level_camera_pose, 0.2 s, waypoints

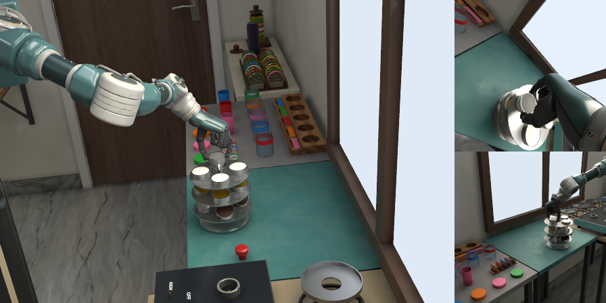R -95 760 1472, 1 99 -15, 100 0 7, 29, tips 15 16 124, 15 75 125, 6 45 63, -10 42 56, -22 42 51. Base. Camera 1745, -4 46 89, 100 9 0
R476690618501599485600500507029t500500500i500500500m500500500r500500500l500500500 B500500500

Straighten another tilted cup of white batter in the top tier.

R476691618502599485600499507014t502513498i501488498r500499501l501499501 B501500500
